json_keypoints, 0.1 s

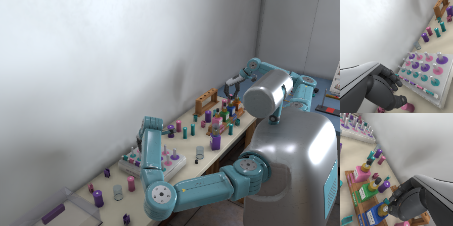R 519 -463 960, 0 0 -100, 89 46 0, 7, tips 15 35 124, 24 57 126, 6 57 125. L 537 257 998, 0 0 -100, -92 39 0, 22, tips 16 -28 125, 24 -65 126, 6 -65 125. Base. Camera -177 997 1784, 53 -68 -50, -79 -61 -2
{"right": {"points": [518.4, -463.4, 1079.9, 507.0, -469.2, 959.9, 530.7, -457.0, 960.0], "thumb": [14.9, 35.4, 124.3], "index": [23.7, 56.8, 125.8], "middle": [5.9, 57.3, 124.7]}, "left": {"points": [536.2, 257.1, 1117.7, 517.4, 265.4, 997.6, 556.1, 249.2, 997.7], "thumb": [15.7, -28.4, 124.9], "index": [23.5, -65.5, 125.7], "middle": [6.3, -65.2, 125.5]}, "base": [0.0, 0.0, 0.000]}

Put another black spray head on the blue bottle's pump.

{"right": {"points": [512.4, -465.6, 1076.5, 508.4, -467.6, 956.2, 526.2, -458.4, 957.1], "thumb": [17.2, 51.2, 119.0], "index": [21.5, 46.6, 121.9], "middle": [5.7, 51.2, 121.7]}, "left": {"points": [536.0, 257.0, 1117.7, 517.3, 265.2, 997.7, 555.8, 249.1, 997.8], "thumb": [15.7, -28.5, 124.9], "index": [23.6, -65.4, 125.7], "middle": [6.3, -65.0, 125.5]}, "base": [0.0, -0.3, 0.000]}
